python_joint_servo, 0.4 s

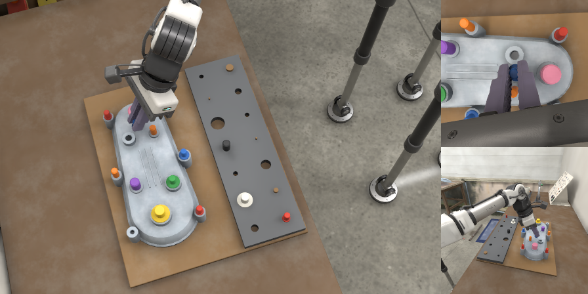R joints 40 92 -81 97 73 -79 -131, 863 90 102, 46 8 -89, 15 -99 -1, 10. Torso joints 565. Base. Camera 885 650 1134, -14 -39 -91, -93 36 -1
arm.servo_j([0.703, 1.613, -1.421, 1.688, 1.277, -1.385, -2.287])
arm.gripper.move(0.010)
torso.move(0.565)
base.move(0.000, 0.000, 0.000)

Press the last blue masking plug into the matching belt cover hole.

arm.servo_j([0.663, 1.608, -1.434, 1.618, 1.263, -1.374, -2.318])
arm.gripper.move(0.000)
